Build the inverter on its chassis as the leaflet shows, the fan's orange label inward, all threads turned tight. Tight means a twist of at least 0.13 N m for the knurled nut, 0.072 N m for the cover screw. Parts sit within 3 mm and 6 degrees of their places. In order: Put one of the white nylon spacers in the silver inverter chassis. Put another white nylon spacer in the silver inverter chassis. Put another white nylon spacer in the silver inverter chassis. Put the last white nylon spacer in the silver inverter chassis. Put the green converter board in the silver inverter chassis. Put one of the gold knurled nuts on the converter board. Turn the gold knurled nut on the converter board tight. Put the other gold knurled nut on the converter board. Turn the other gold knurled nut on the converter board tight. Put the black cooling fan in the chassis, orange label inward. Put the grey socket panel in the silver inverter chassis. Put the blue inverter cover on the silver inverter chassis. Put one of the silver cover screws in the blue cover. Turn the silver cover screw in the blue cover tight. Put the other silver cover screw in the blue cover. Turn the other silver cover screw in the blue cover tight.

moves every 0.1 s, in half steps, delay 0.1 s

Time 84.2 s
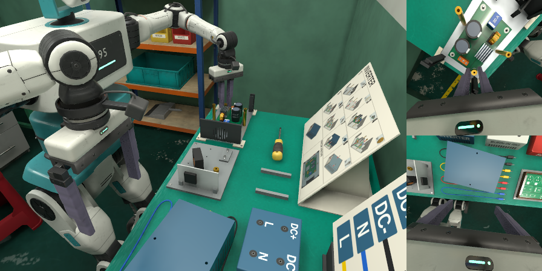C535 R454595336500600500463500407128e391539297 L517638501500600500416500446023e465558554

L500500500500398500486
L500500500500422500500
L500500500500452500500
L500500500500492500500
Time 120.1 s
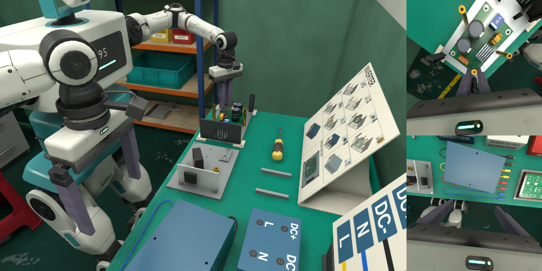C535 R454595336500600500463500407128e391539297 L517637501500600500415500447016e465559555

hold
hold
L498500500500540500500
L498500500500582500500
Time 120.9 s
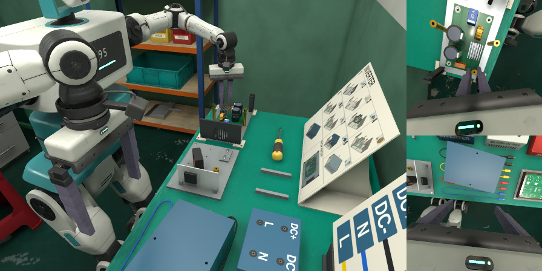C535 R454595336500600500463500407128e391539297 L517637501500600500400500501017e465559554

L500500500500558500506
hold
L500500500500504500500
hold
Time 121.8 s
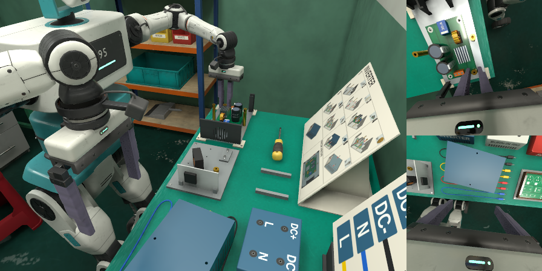C535 R454595336500600500463500407128e391539297 L517637501500600500410500544023e465559554

L500500500500424500500
L500500500500424500500
L500500500500422500500
L500500500500428500500
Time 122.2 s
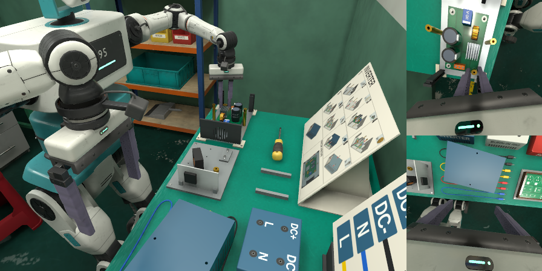C535 R454595336500600500463500407128e391539297 L517638501500600500400500493023e465559554

L500500500500456500500
hold
L500500500500498500500
L500500500500500500486
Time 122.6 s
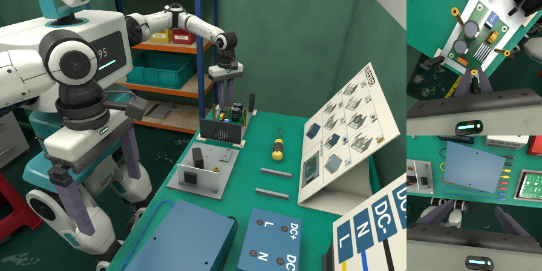C535 R454595336500600500463500407128e391539297 L517638501500600500409500459023e465559555

hold
hold
hold
hold
hold
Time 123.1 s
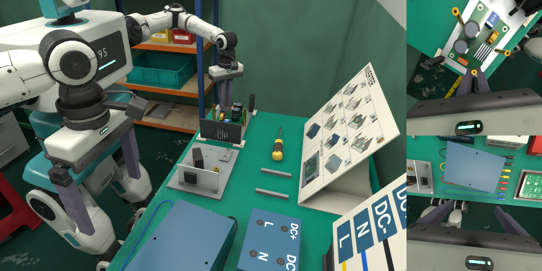C535 R454595336500600500463500407128e391539297 L517638501500600500409500459016e465559555

L498500500500506500500
L498500500500534500500
L498500500500566500500
L500500500500580500500
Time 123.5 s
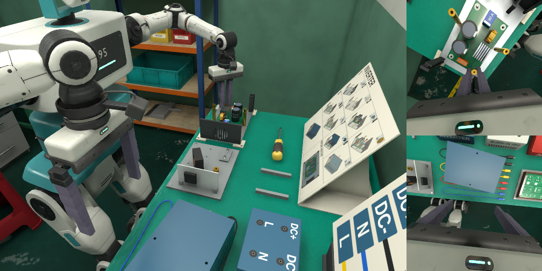C535 R454595336500600500463500407128e391539297 L517638501500600500405500468017e465559555

L498500500500582502500
L498500500500582502500
L498500500500576500510
L500500500500548500506
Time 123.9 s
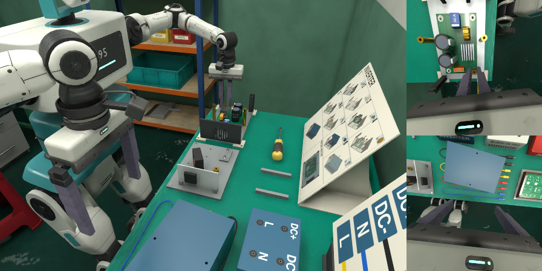C535 R454595336500600500463500407128e391539297 L517638501500600500404500528016e465559555

hold
L500500500500504500500
hold
hold
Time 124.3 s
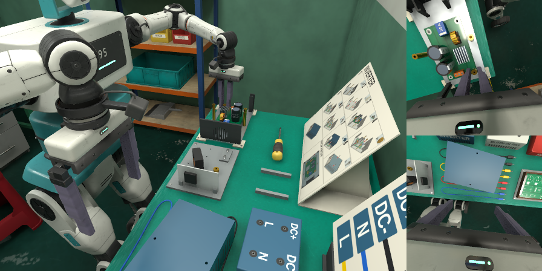C535 R454595336500600500463500407128e391539297 L517638501500600500412500548022e465559555

hold
hold
L500486500
L498472498
L496450485500496500500
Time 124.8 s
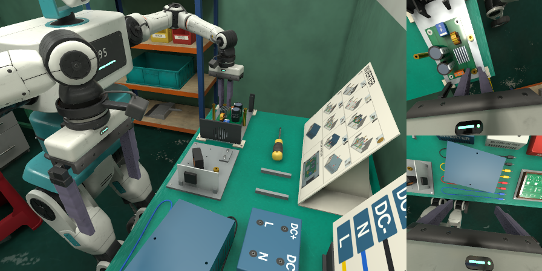C535 R454595336500600500463500407128e391539297 L517635501500600500412500548022e465559555

L495436467500488500500
L492440440500480500500e539560474
L487452417502474502500e565580450
L486468402502470502500e576578433
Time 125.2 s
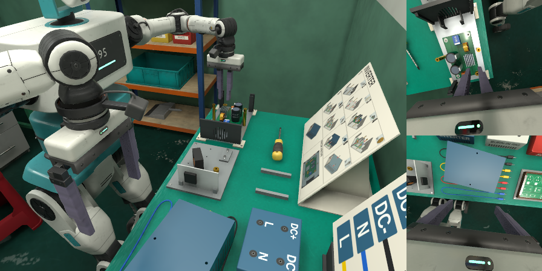C535 R454595336500600500463500407128e391539297 L516623491500600500408500538022e469565552

L484482398500466500500e573550429
L485492396500466500500e568522430
L485498396500466500500e567504426
L485500396500466500500e561496427
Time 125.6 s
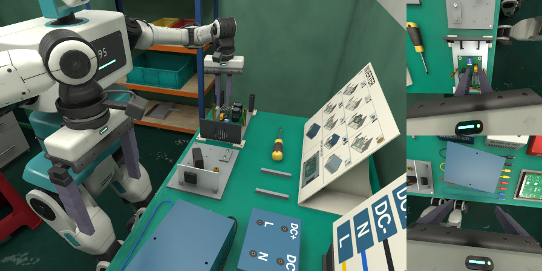C535 R454595336500600500463500407128e391539297 L513619469500600500401500514022e485576537

L483500396498466500500e558482420
L483500396498466500500e551476423
L483500396498464500500e546468418
L483500394498464500500e541464411
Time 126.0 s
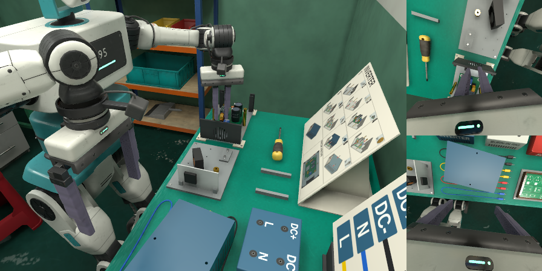C535 R454595336500600500463500407128e391539297 L510619446500600501401500488022e499573520

L485502396498466500500e535462412
L485504396498466502500e527468411
L485506396498466500500
L484514398498468500500
